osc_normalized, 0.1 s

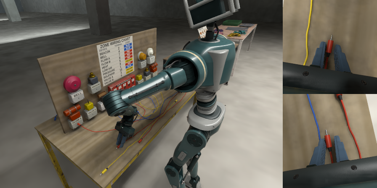R 300 -361 19, -1 -50 -87, -100 1 0, 20. L 310 403 18, 4 50 -87, 100 -8 0, 20. Base. Camera -206 844 744, 53 -68 -51, -80 -60 -3

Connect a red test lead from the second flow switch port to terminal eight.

[0.000, -0.001, -0.007, 0.000, 0.000, 0.000, 0.63, -0.001, -0.001, -0.005, 0.000, 0.000, 0.000, 0.63, 0.000, 0.000, 0.000]
